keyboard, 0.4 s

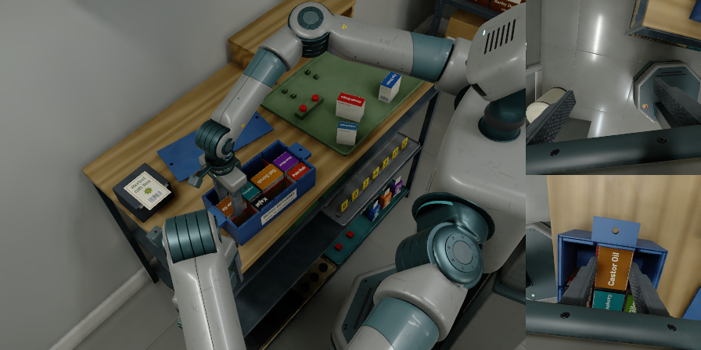R -163 1018 687, 0 100 -1, -68 1 74, 50. L -141 816 323, 0 100 0, 39 0 92, 128. Base. Camera 1087, -6 79 61, 100 8 0

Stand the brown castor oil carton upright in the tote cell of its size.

R> z15
